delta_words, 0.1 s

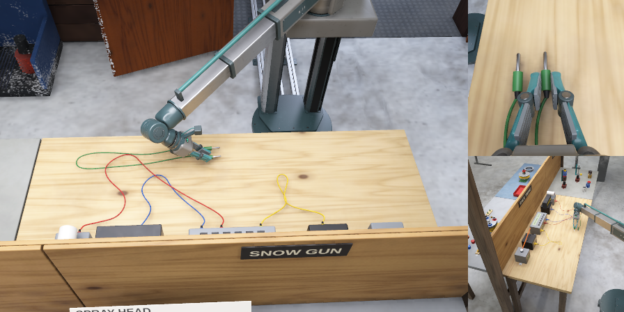R -72 1306 954, 71 70 9, 12 0 -99, 13. Base. Camera 1328, 2 81 59, 100 -2 0

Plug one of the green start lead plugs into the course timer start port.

R right 5 up 30 near 10 tipnear 1 cw 5 close 13 B500500500
